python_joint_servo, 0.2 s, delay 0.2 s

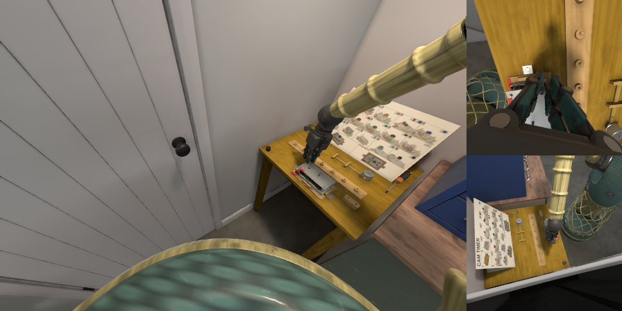R joints 141 18 11 111 -38 -36 11, 700 -256 872, 2 -1 -100, 30 -95 1, 15. Torso joints 563. Camera 130 14 1413, 69 12 -72, 17 -98 0
arm.servo_j([2.457, 0.318, 0.185, 1.941, -0.668, -0.621, 0.198])
arm.gripper.move(0.015)
torso.move(0.563)

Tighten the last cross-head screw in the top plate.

arm.servo_j([2.410, 0.491, 0.342, 1.964, -0.941, -0.740, -0.497])
